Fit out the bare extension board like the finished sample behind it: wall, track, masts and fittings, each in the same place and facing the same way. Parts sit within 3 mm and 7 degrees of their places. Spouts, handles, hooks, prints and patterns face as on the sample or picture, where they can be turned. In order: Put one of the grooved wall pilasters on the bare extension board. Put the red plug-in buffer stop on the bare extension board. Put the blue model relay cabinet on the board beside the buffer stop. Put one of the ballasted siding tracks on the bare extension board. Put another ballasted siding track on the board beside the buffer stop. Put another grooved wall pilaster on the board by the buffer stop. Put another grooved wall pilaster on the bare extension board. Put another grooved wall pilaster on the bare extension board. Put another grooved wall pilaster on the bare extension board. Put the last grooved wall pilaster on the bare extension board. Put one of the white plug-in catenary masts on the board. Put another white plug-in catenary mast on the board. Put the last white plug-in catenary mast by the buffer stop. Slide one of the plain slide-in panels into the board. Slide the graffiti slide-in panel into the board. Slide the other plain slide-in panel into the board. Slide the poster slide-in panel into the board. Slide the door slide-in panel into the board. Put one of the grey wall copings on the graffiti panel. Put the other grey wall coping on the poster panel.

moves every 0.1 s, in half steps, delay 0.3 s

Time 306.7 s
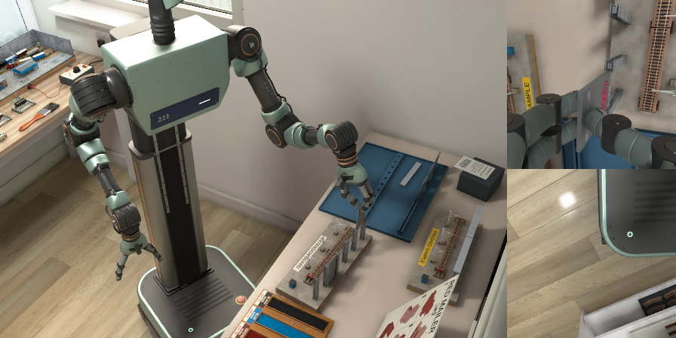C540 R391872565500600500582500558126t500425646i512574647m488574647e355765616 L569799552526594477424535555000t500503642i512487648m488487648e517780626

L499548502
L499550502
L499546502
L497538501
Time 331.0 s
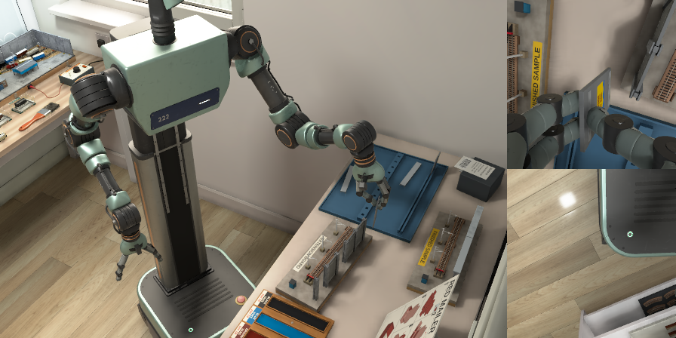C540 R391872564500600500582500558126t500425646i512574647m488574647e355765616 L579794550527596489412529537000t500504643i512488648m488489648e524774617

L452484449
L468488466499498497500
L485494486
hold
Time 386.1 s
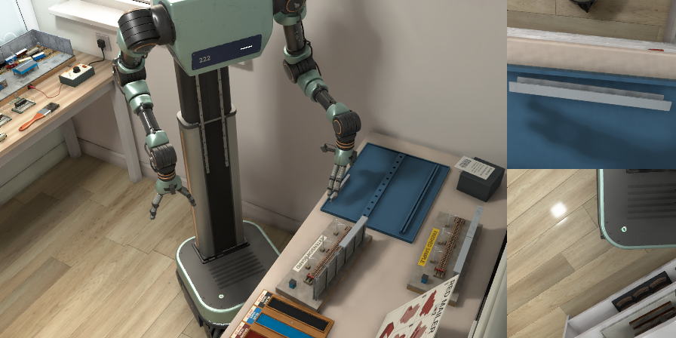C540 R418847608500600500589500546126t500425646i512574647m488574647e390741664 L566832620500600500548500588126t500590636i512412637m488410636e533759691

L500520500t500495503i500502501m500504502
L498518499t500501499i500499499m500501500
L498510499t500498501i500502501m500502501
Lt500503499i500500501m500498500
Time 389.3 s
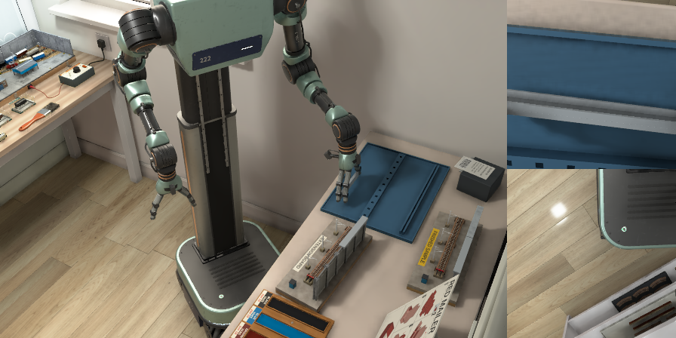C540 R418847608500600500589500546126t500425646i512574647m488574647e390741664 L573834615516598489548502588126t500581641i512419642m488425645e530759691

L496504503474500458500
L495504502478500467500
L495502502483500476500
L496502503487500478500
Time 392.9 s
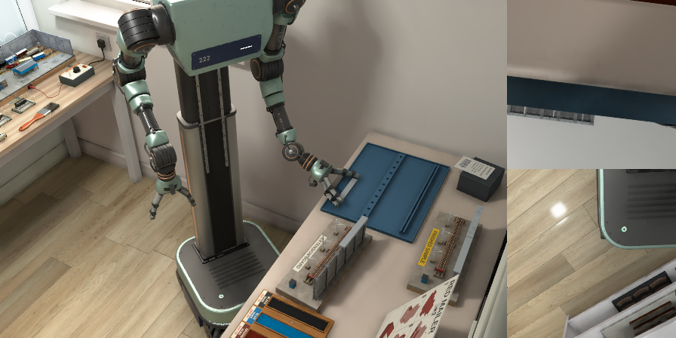C540 R418847608500600500589500546126t500425646i512574647m488574647e390741664 L572839616579534449552507585126t500587638i512414639m488420643e505758691

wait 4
L501496498
L501488498
L500478500
L499460502
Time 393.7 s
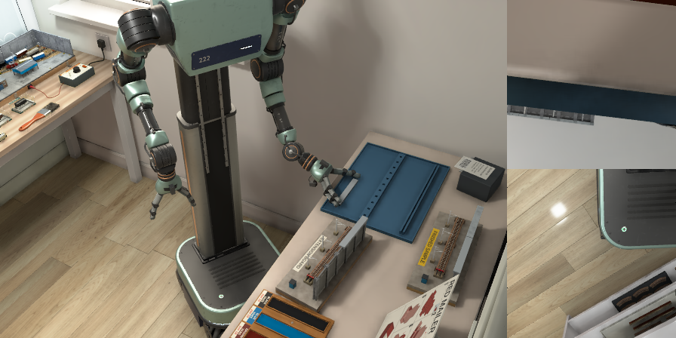C540 R418847608500600500589500546126t500425646i512574647m488574647e390741664 L572839616579534449552507585126t500589637i512413638m488413639e505757692

L499450502
L500452500
L501462498
L501480498
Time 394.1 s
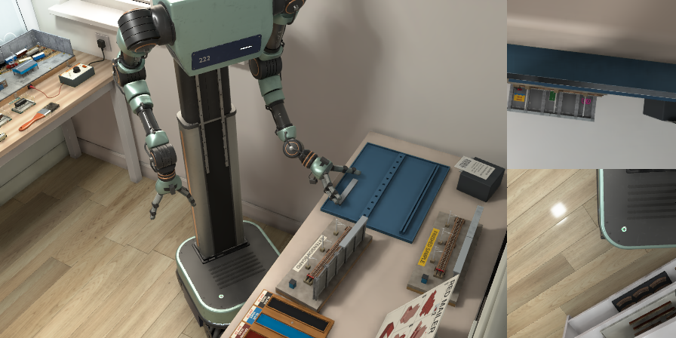C540 R418847608500600500589500546126t500425646i512574647m488574647e390741664 L572834616579534449552507585126t500589637i512413638m488413639e503756695

hold
hold
hold
Lt500498501i500501501m500501500
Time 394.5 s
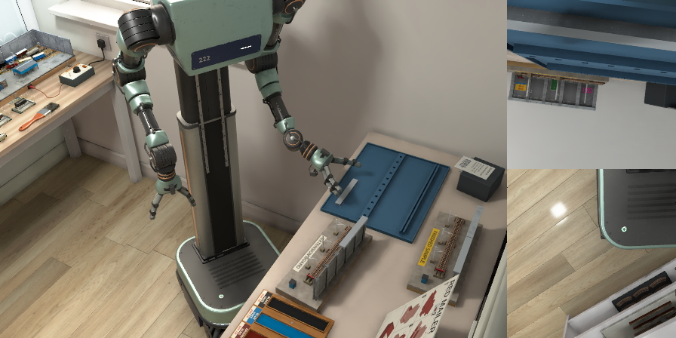C540 R418847608500600500589500546126t500425646i512574647m488574647e390741664 L572826616579534449552507585126t500589637i512413638m488413639e500754699

Lt500495504i500505504m500505503
Lt500490507i500509507m500509506
Lt500489507i500511507m500511507
Lt500491505i500510505
Li500506503m500506503
hold
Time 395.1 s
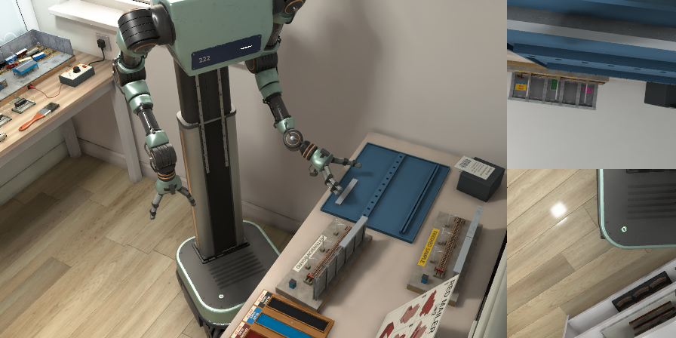C540 R418847608500600500589500546126t500425646i512574647m488574647e390741664 L572826616579534449552507585126t500584640i512416641m488417641e500754699

hold
L500490500497498510500t500498500i500502500m500503500
L502482501495494520500t500490500i500511500m500511500
L502480501493490528500t500488500i500512500m500513500
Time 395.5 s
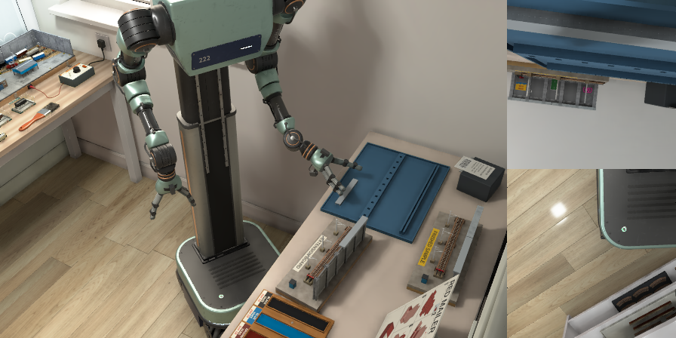C540 R418847608500600500589500546126t500425646i512574647m488574647e390741664 L572826616579534449552507585126t500575645i512425646m488425646e500754699

L500486500491488531500t500489500i500511500m500512500
L501488498490486533500t500492500i500511500m500512500
L501490498491484536500t500494500i500511500m500512500
L500492500490482538500t500494500i500511500m500512500
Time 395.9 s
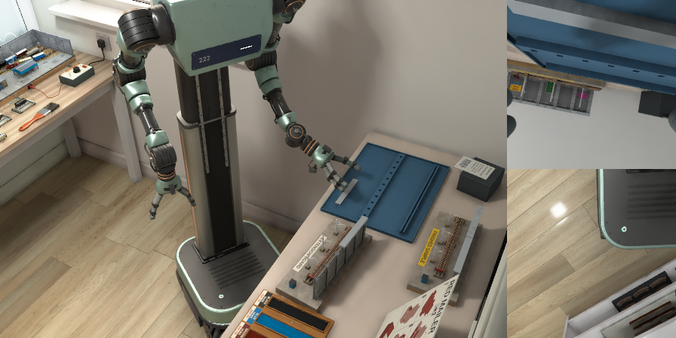C540 R418847608500600500589500546126t500425646i512574647m488574647e390741664 L572824616576542451547516587114t500567646i512435647m488436647e499752702

L500494500492480538500t500494500i500511500m500512500
L501492498492474543500t500493500i500511500m500512500
L502492496490468551500t500492500i500511500m500512500
L501494498492462556500t500491500i500512500m500512500
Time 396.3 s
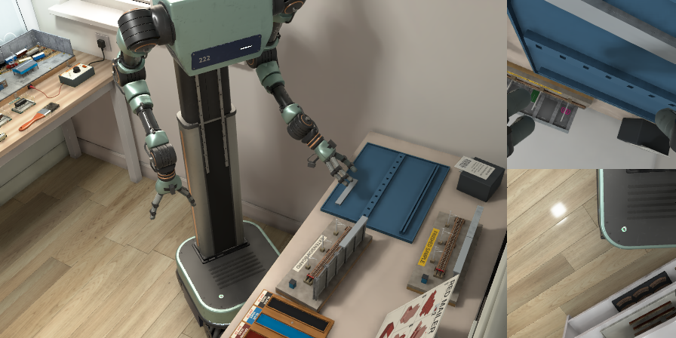C540 R418847608500600500589500546126t500425646i512574647m488574647e390741664 L572822616569558455530533589092t500558646i512448647m488450647e500751704

L501494498494458557500t500491500i500512500m500512500
L500494496497454555500t500491500i500512500m500512500
L502494496503452553500t500491500i500512500m500512500
L501494498506450550500t500489500i500512500m500505500
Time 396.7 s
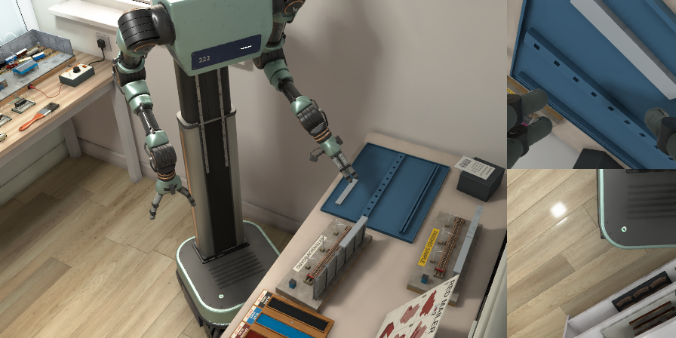C540 R418847608500600500589500546126t500425646i512574647m488574647e390741664 L572821616551580467490543590066t500547646i512463647m488465647e510754704

L503496499508450546500t500488500i500506500m500505500
L503496499512448544500t500488500i500505500m500503500
L503496499514450538500t500491500i500501500m500501500
L501498498513460531500t500497499i500505499m500504499
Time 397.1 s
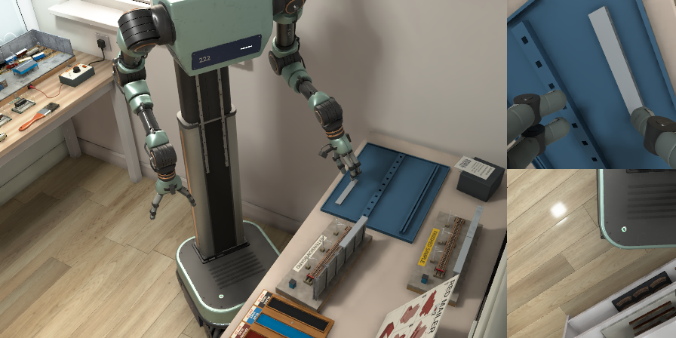C540 R418847608500600500589500546126t500425646i512574647m488574647e390741664 L571820616530593480451533581045t500538646i512475647m488476647e523757699

L501498498512472521500t500495500i500501500m500501500
L500498500508484511500t500496499i500503499m500502500
L499498502503492504500t500493498i500503499m500503499
Lt500498500i500500499m500501500
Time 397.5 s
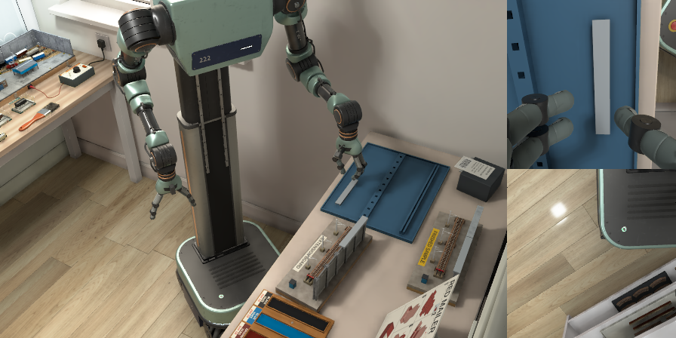C540 R418847608500600500589500546126t500425646i512574647m488574647e390741664 L571820616506600496419508559030t500526646i512479647m488479646e537758691

Li500498500m500499500
hold
L498510499500502500500i500498501
L496526500500504500500
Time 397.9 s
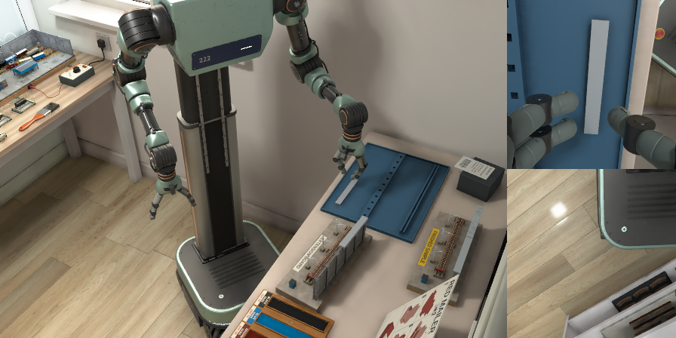C540 R418847608500600500589500546126t500425646i512574647m488574647e390741664 L571819616501600499415501552022t500521645i512482646m488481646e539758689

L495546502
L496564503
L499566502
L500556500
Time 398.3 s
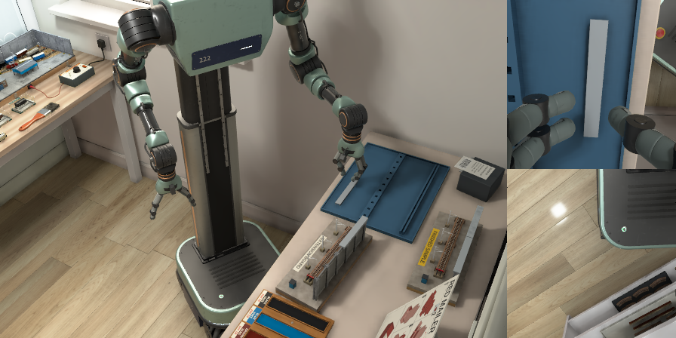C540 R418847608500600500589500546126t500425646i512574647m488574647e390741664 L571823616501600499416501554025t500522646i512479647m488480646e537759688

L500542500
L500532500
L500518500
hold
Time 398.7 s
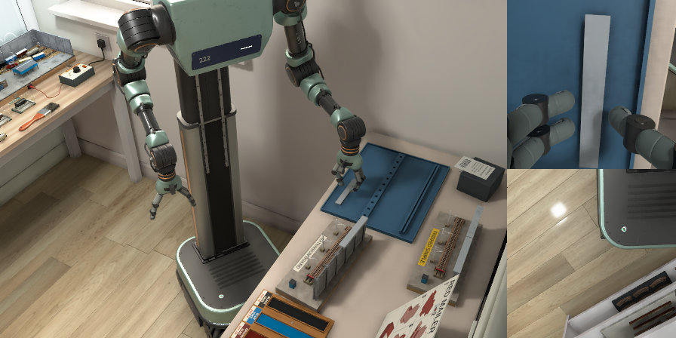C540 R418847608500600500589500546126t500425646i512574647m488574647e390741664 L571835616501600500416501554025t500522646i512479647m488480646e535760686

L500506500
hold
Li500501500
Lt500496500i500505500m500504500
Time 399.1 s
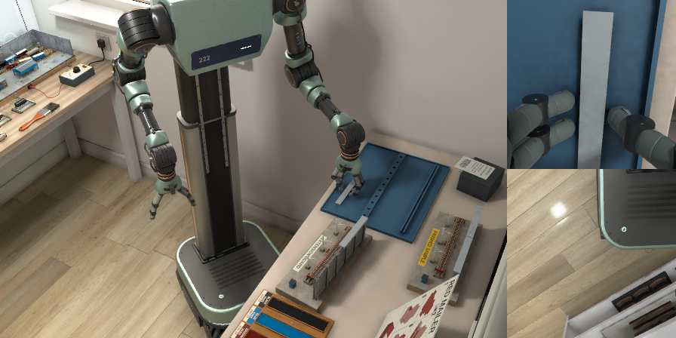C540 R418848608500600500589500546126t500425646i512574647m488574647e390740664 L571839616501600499416501554024t500521645i512479647m488480646e534760684

hold
Li500505500m500504500
Lt500495500i500505500m500504500
Li500505500m500504500
Lt500495500i500505500m500504500
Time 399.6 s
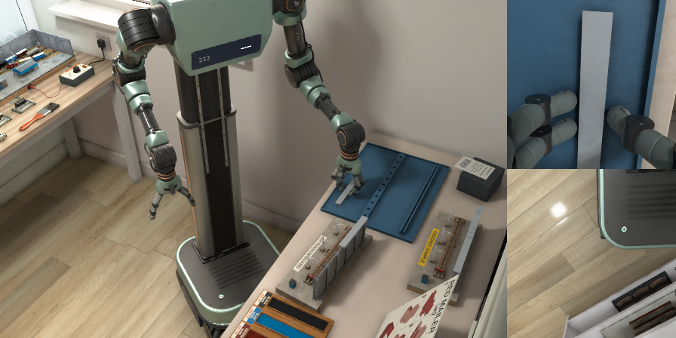C540 R418848608500600500589500546126t500425646i512574647m488574647e390741664 L571839616501600500416501554021t500521645i512482647m488482646e534760684

Lt500499500i500501500m500502500
Lt500496498i500503498
Lt500495498i500503498m500502499
L501506498t500494498
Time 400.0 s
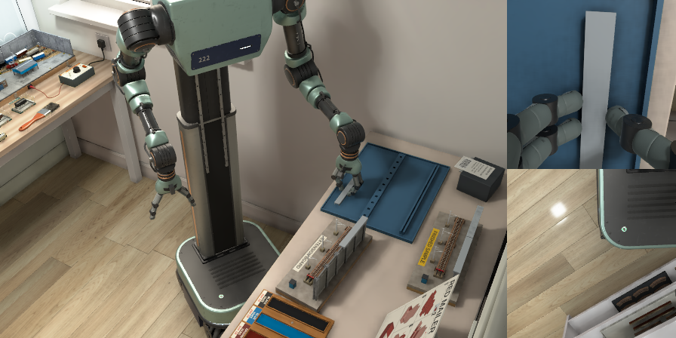C540 R418848608500600500589500546126t500425646i512574647m488574647e390741664 L570839617501600500416501554017t500520646i512486647m488486647e534760684

hold
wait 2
L503502499m500502499
L503498499
L503492499
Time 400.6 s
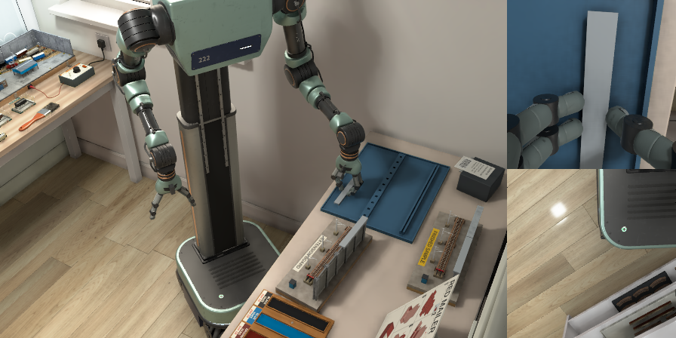C540 R418847608500600500589500546126t500425646i512574647m488574647e390741664 L570839617501600500416501554016t500520645i512486646m488486646e534760684

L501488498
L498488499
hold
L499498502
hold
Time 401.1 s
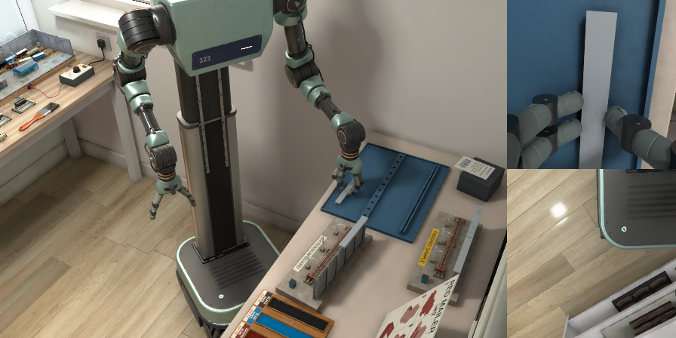C540 R418847608500600500589500546126t500425646i512574647m488574647e390741664 L571838616501600499416501554016t500518645i512486646m488486646e534760685

L500498500
L499490493
L498478481500502500500
L494464459
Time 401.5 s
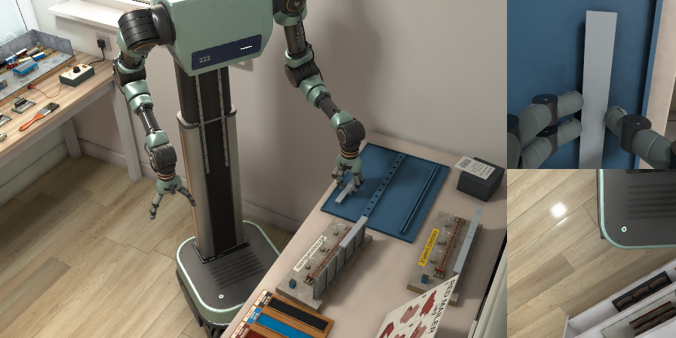C540 R418847608500600500589500546126t500425646i512574647m488574647e390740664 L571838616501600499416502554016t500518645i512486646m488485646e534760685

L488454438
L486448424500502500500
L486442415
L486440415500502500500
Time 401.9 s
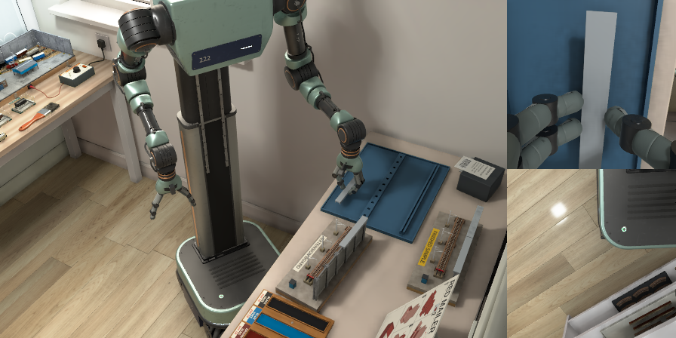C540 R418847608500600500589500546126t500425646i512574647m488574647e390741664 L570832610501600499416502555016t500518645i512486646m488485646e534761682

L486440415500502500500
L489446423
L490450430500502500500
L491460446t500496499m500504498
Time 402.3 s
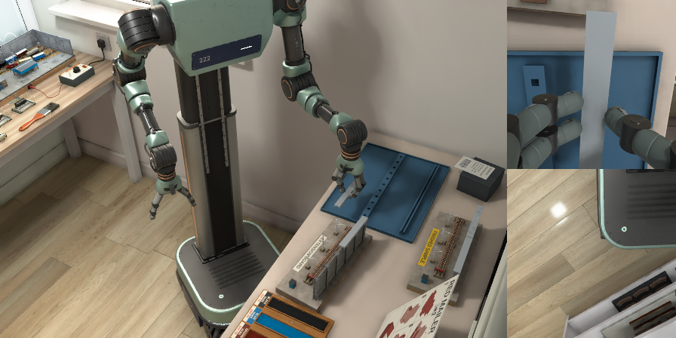C540 R418847608500600500589500546126t500425646i512574647m488574647e390741664 L567819590501600499417502556016t500518645i512486646m488485646e530762662

L492476467
L497488487
L499494497
hold
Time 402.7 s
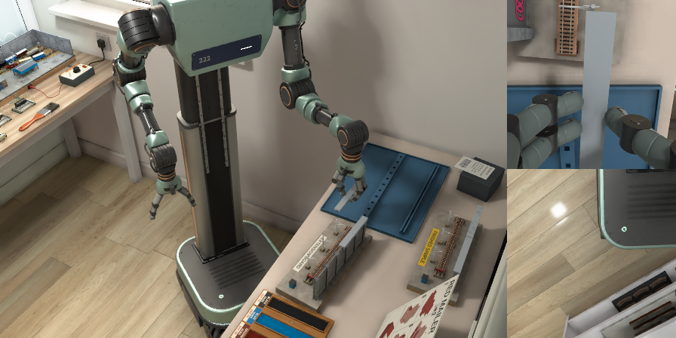C540 R418848608500600500589500546126t500425646i512574647m488574647e390741664 L565811578501600499418501557016t500519645i512486646m488486646e529760649

hold
hold
Lm500502500
hold
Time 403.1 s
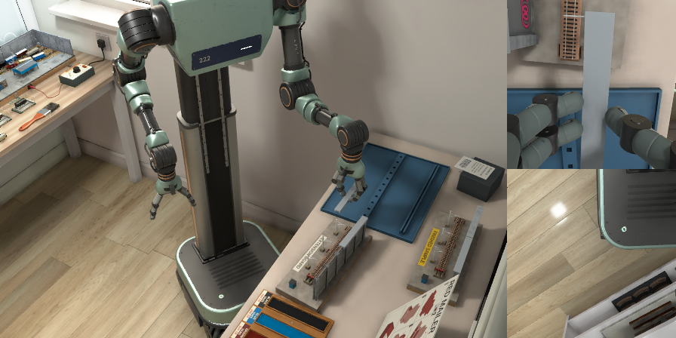C540 R418847608500600500589500546126t500425646i512574647m488574647e390741664 L565810578501600499418502557016t500519645i512486646m488486646e529760649

hold
hold
B502496500
B508486500
B517473500
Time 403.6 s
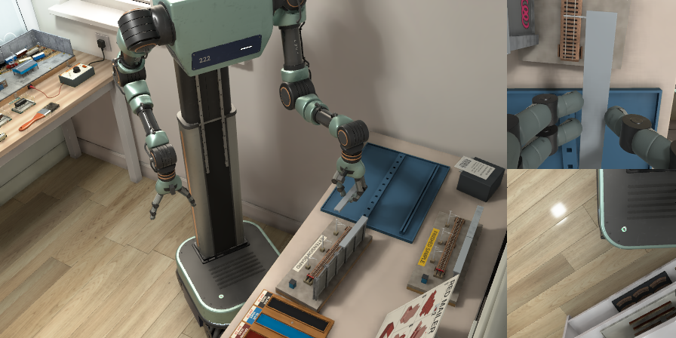C540 R418847608500600500589500546126t500425646i512574647m488574647e390741664 L565810578501600499418502557016t500519645i512486646m488486646e529760649

B524462500
B528455501
L494500490 B527456501
B522464500
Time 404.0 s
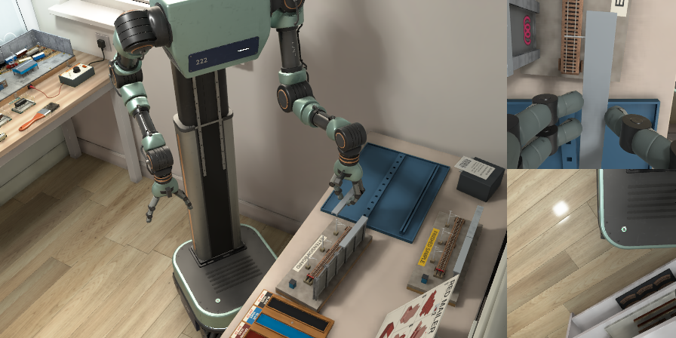C540 R414847602499600499589501546126t500425646i512574647m488574647e386740659 L561810572501600498418502557016t500519645i512486646m488486646e525760644

B514476500
hold
hold
L505498512
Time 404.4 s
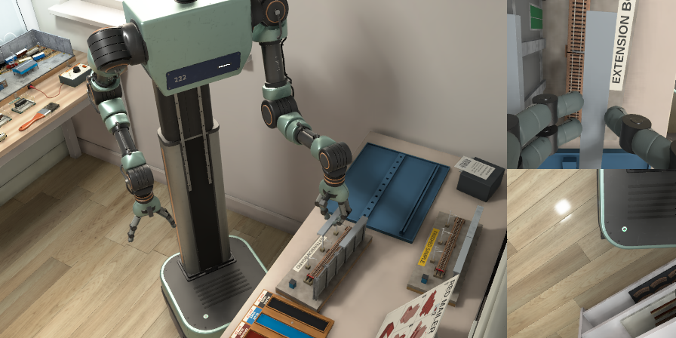C540 R401848581500600501589499546126t500425646i512574647m488574647e374740638 L548810550502600500418502557016t500519645i512486646m488486646e513760623

Li500503500m500504499
hold
hold
hold
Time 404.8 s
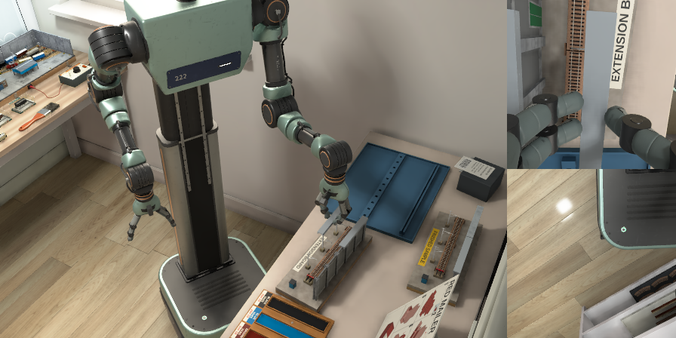C540 R403847584499600500589501546126t500425646i512574647m488574647e374740639 L550810554501600499417502556016t500519645i512486646m488486646e513760624

hold
hold
hold
L498496486
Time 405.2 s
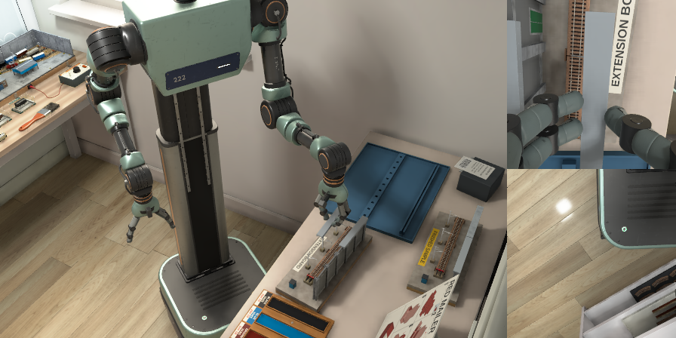C540 R402848582500600500589500546126t500425646i512574647m488574647e374741638 L549810552501600499417502556016t500519645i512486647m488486646e513760624

L494494463
L488492438500502500500
L486492420
L485488403500502500500
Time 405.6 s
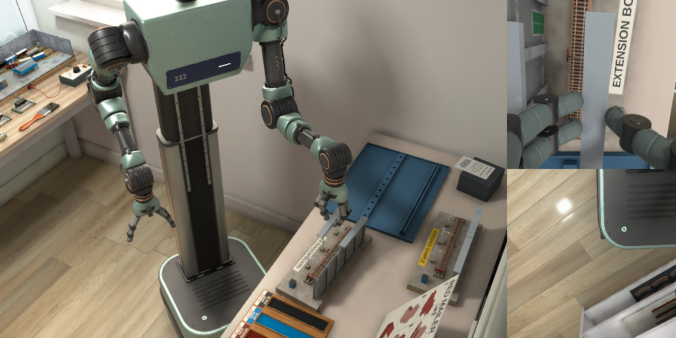C540 R403847583500600500589500546126t500425646i512574647m488574647e374741638 L549810551501600499417502556016t500519645i512486647m488486646e513760622

L485486399500504500500
L485486401
L485490410498502499500
L489498437
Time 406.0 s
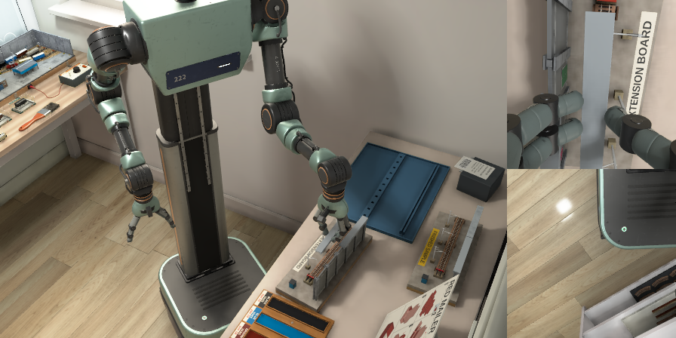C540 R402848582500600500589500546126t500425646i512574647m488574647e374741638 L546808532501600500418501558016t500519645i512486647m488486646e513754608

L493506461
L496514485
L499518497
L501512503
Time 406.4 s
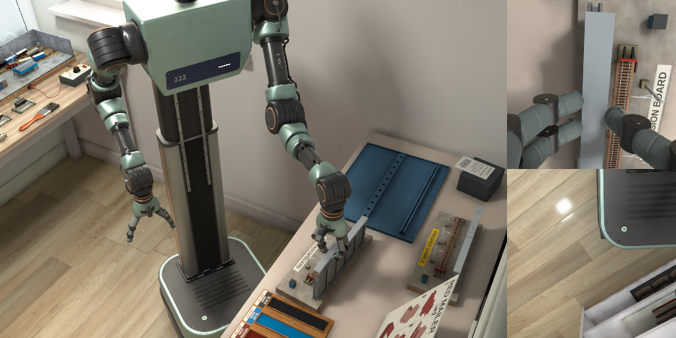C540 R402848582500600500589500546126t500425646i512574647m488574647e374740638 L544807515501600500419501559016t500519645i512486647m488486646e516742591

hold
hold
L499498502500502500500
hold
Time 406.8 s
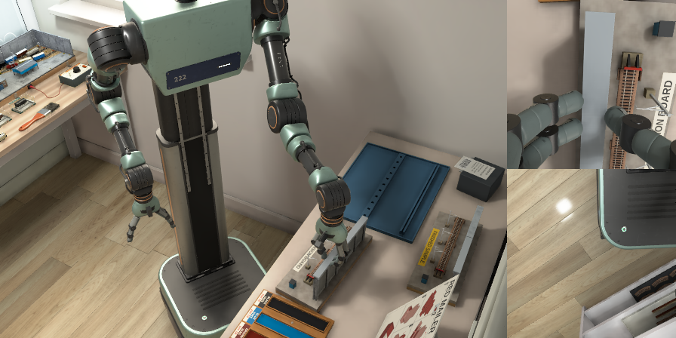C540 R402848582500600500589500546126t500425646i512574647m488574647e374740638 L543810514501600499419501559016t500519645i512486647m488486646e517740589

hold
L499500502499500502500
L499502502500500504500
L500504500502500505500
